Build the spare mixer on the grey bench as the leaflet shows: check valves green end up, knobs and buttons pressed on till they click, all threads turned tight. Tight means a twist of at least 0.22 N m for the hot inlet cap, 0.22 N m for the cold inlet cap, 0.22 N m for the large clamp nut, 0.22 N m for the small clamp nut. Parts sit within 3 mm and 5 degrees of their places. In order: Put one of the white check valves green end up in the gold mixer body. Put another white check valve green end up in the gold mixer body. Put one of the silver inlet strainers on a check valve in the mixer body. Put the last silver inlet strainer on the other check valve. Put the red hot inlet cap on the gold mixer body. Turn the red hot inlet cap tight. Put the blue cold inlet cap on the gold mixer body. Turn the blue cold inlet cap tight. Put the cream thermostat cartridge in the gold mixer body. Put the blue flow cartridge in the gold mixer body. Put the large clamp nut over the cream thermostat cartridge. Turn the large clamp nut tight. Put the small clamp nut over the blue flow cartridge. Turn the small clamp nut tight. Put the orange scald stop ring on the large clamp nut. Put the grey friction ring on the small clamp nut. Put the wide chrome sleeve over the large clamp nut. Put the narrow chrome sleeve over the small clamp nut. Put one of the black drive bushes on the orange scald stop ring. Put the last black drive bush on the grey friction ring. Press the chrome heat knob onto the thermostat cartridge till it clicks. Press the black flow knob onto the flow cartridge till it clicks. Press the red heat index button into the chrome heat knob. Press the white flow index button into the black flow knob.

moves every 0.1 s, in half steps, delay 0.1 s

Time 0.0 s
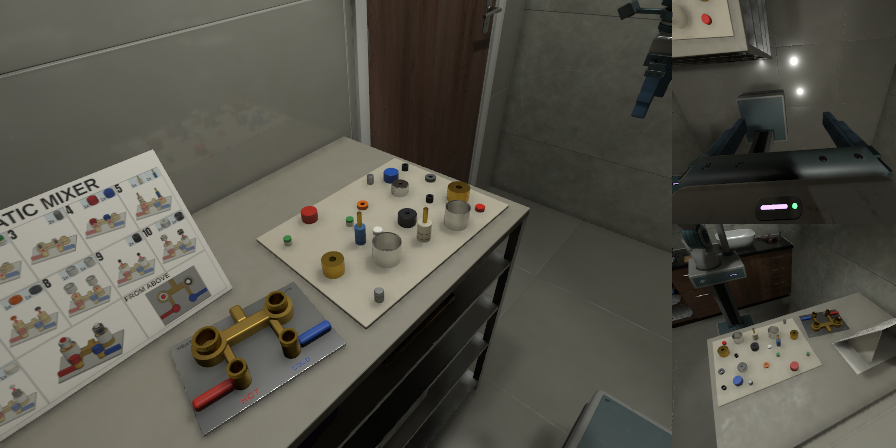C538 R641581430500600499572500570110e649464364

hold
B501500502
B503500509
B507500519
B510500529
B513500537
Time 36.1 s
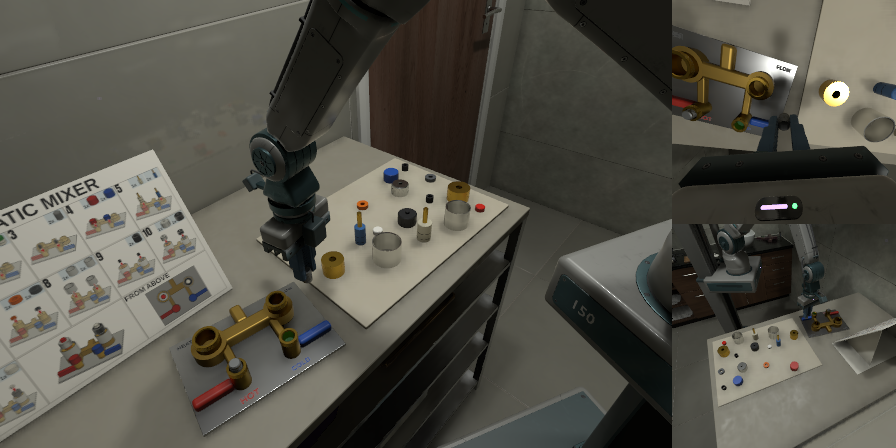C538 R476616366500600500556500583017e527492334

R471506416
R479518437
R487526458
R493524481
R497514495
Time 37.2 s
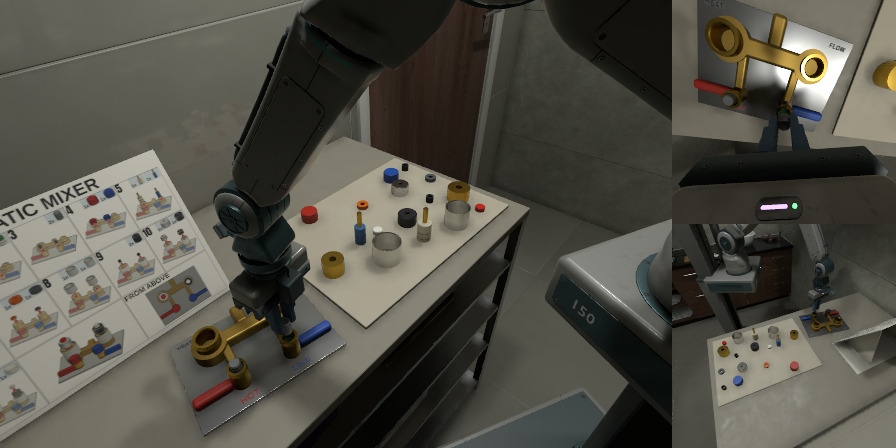C538 R469621346500600500556500583017e523496323

R501516502
R500520500
R500516500
R500516500
R500520500
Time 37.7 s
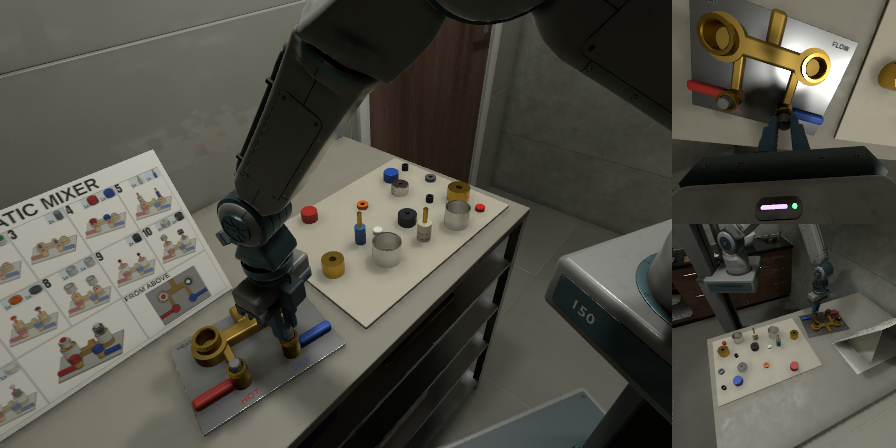C538 R469625347500600500556500583017e522498323

R500518500
R500512500
hold
R500502500
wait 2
R500502500500500500514
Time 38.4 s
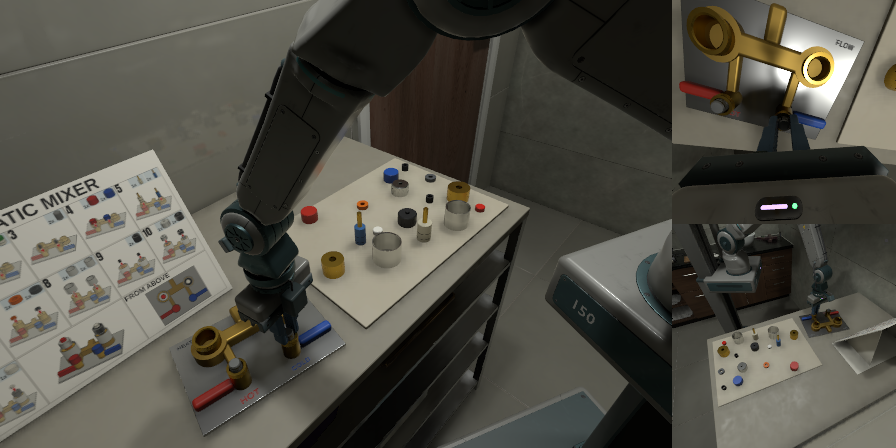C538 R469628347500600500556500583017e520501324

hold
hold
hold
R500490500
R499476503
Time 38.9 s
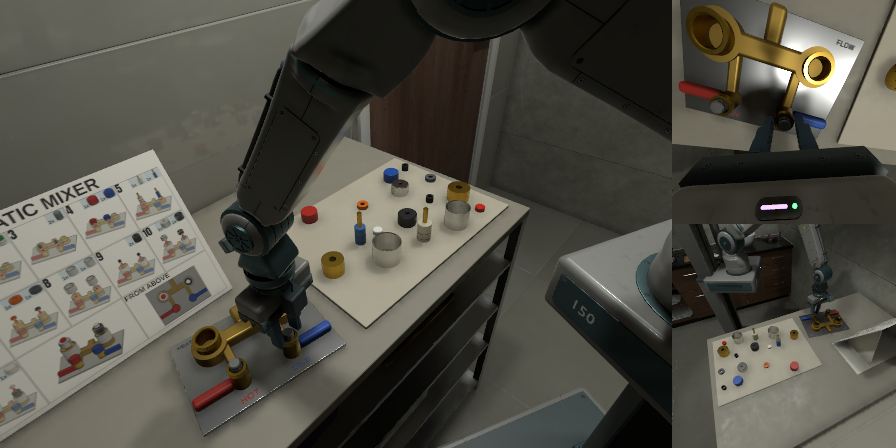C538 R469628347500600500556500583031e520501324

R501466520500496500505
R502462546500488500500
R503468576500478500507
R503478596500468500500
R504490607501462502505e502506570
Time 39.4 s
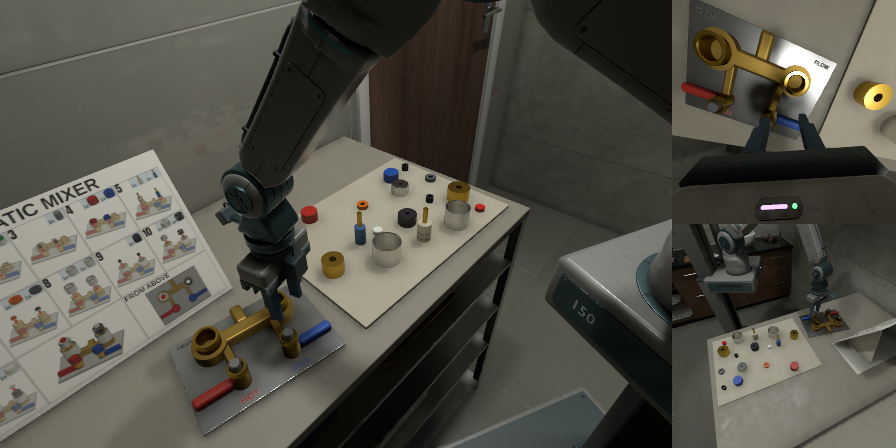C538 R470620358500600500547500589041e523496329

R503500609500462500500
R503502609500462500506
R503504609500462500500
R503502609501462502500
R502504607501462502500
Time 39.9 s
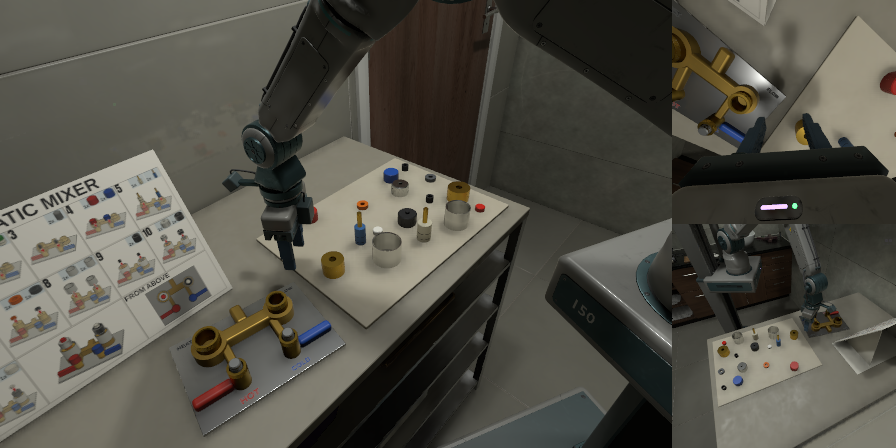C538 R471620386500600500513500599052e524500349

R502504607502462499500
R502504607502462499500
R502504607501462502500
R504504607501462502500
R504508602501462502500
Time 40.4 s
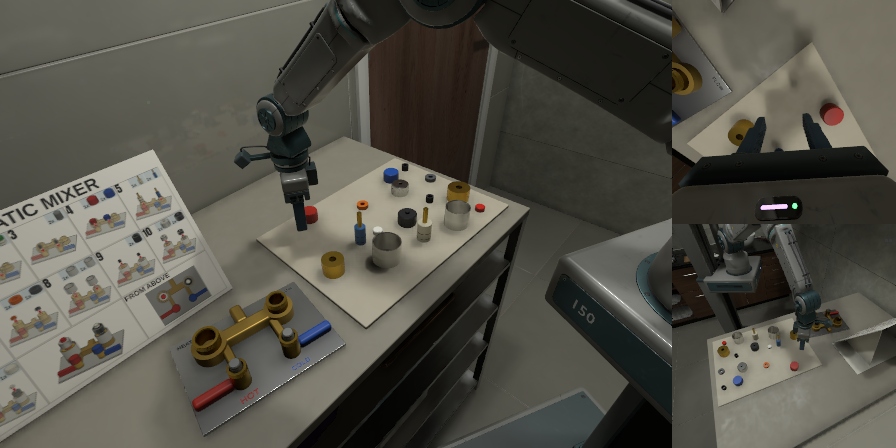C538 R471621414500600500478500598052e527509368

R503512590500464500500
R501520572500470500500
R501528553503482501500
R501530530503492501500
R501520511
